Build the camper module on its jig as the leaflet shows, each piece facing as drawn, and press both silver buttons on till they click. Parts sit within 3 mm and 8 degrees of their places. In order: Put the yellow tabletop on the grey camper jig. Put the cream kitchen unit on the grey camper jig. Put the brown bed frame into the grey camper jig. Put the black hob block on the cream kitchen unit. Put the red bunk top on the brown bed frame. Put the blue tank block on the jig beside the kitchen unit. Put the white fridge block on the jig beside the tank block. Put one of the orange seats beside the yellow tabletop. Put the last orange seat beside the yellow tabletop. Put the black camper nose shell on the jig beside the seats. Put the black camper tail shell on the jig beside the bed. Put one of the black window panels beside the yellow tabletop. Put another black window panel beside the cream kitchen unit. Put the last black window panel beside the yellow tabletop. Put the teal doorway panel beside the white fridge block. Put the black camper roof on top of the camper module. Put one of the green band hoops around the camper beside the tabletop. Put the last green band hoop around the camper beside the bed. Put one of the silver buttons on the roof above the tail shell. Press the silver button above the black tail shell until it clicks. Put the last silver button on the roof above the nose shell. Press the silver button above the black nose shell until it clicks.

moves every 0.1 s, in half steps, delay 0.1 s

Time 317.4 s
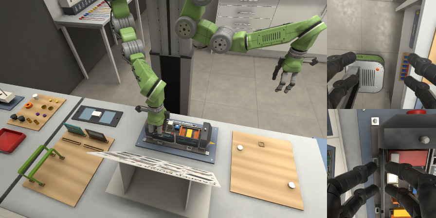C548 R483662368500600501527499596012t519486646i518514646m482514647r482486646e457607441 L627643411500600500476500403069t518543647i518458646m482458647r482542646e561602444

R402490511500502500500t500499500m500502500
R393498511
R391498512
R393498511
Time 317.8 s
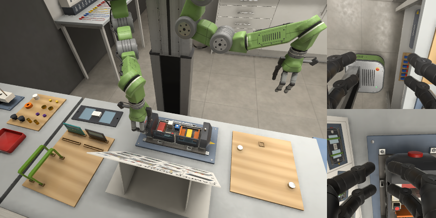C548 R462659370501600500528499596016t519484646i518516646m482516647r482484646e449608445 L627643411500600500476500403069t518543647i518458646m482458647r482542646e561602444

R395500512499502502500
R395500512
R393500511500502500500
R392500513
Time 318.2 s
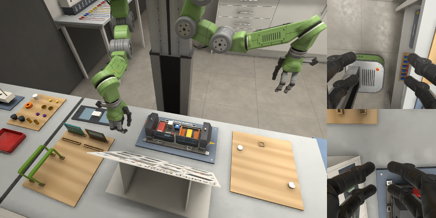C548 R440659372501600500529500596016t519484646i518516646m482516647r482484646e441609448 L627643411500600500476500403069t518543647i518458646m482458647r482542646e561602444

R392498513499502502500
R393498511
R396502510499502502500
R407512511
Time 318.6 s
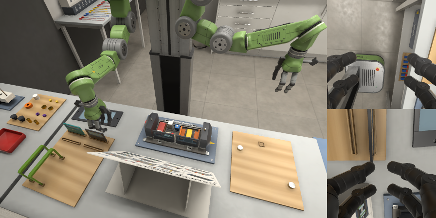C548 R416659374501600500530500595016t519484646i518516646m482516647r482484646e433608448 L627643411500600499476500403069t518543647i518458646m482458647r482542646e561602444

R422522510
R454524507499502502500
R483522504
R498514504
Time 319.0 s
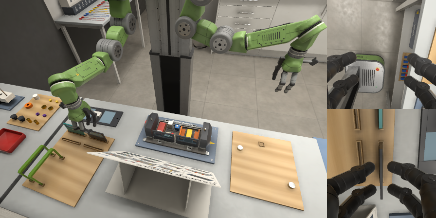C548 R403664375501600500532500595016t519484646i518516646m482516647r482484646e430609447 L627642411500600500476500403069t518543647i518458646m482458647r482542646e561602444

Re501488498
R501500503
R499500502
R499500502500500500500
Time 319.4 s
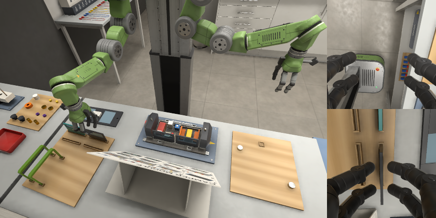C548 R403666376500600500532500595016t519484646i518516646m482516647r482484646e430608448 L627643411500600500476500403069t518543647i518458646m482458647r482542646e561602444

R500504500
R502510501
R504518502
R503524503499502502500t500502500i500498500m500497500r500502500
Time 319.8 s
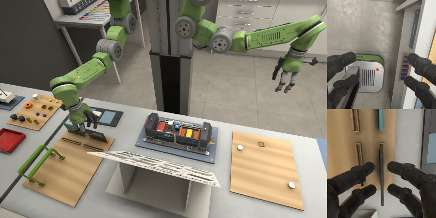C548 R403667375501600500532500595016t519484646i518516646m482516647r482484646e430609448 L627643411500600500476500403069t518543647i518458646m482458647r482542646e561602444

R501520503t500505500i500495500m500495500r500504500
R499514502500500500500m500495500r500504500
Rt500505500i500495500m500495500r500505500
Rt500505500i500495500m500495500r500505500
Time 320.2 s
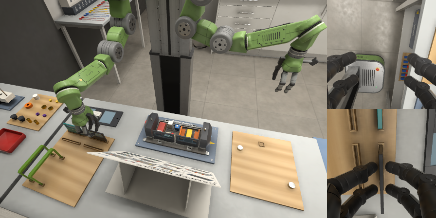C548 R403671375500600500532500595006t519489646i518511647m482511647r482488646e430611448 L627643411500600500476500403069t518543647i518458646m482458647r482542646e561602444

Rt500505500i500495500m500495500r500505500
Rt500499500i500499500m500494500r500505500
Rt500503498i500494497m500494497r500505498
R499488502t500509496i500487494m500487493r500512494
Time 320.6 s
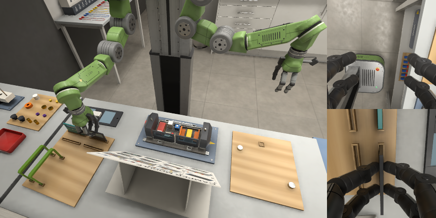C548 R403671375500600500532500595003t519491647i518509647m482508648r482491647e430611448 L627643411500600500476500403069t518543647i518458646m482458647r482542646e561602444

R502476505t500514493i500481490m500481489r500519489
R515464515t500514494m500481490r500519490
R533462529
R556468547t500513494
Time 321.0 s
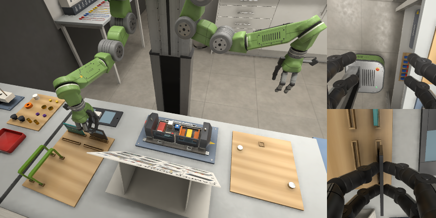C548 R408664379500600499532501595000t519493646i518508646m482508646r482492646e432609451 L627643411500600500476500403069t518543647i518458646m482458647r482542646e561602444

R574480562501498498500i500481491
R582488567
R584492568502498496500e531500572 Le500502500
R584496568
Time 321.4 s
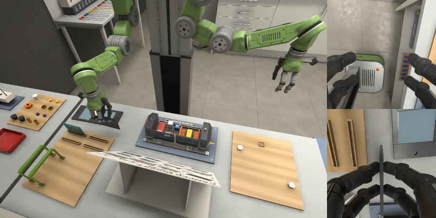C548 R426661393501600499531501595000t519493646i518508646m482508646r482492646e440611466 L627642411500600499476500403069t518543647i518458646m482458647r482542646e561602444

R585496566
R589496561
R592496554502498496500
R597496543
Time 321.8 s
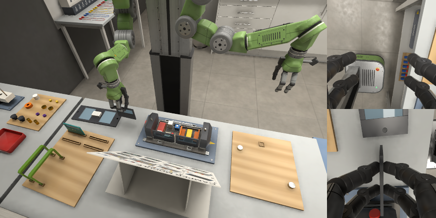C548 R444660404501600499530501595000t519493646i518508646m482508646r482492646e443612480 L627643411500600500476500403069t518543647i518458646m482458647r482542646e561602444

R602494532502498496500
R603494518
R604496505500498496500
R605496492
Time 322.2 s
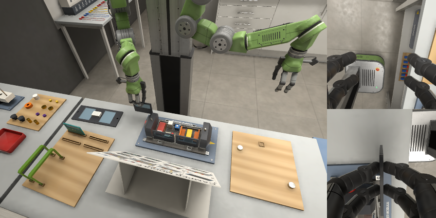C548 R466659408502600499529500596000t519493646i518508646m482508646r482492646e444613481 L627643411500600500476500403069t518543647i518458646m482458647r482542646e561602444

R605494482
R602492469502498496500
R599492461500498496500
R597494454
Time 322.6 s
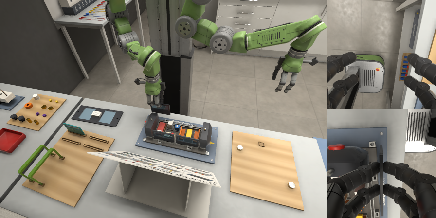C548 R491658400503600499528500596000t519493646i518508646m482508646r482492646e451613468 L627643411500600500476500403069t518543647i518458646m482458647r482542646e561602444

R596494452500500496500
R595494451500498496500
R592498452
R583506457
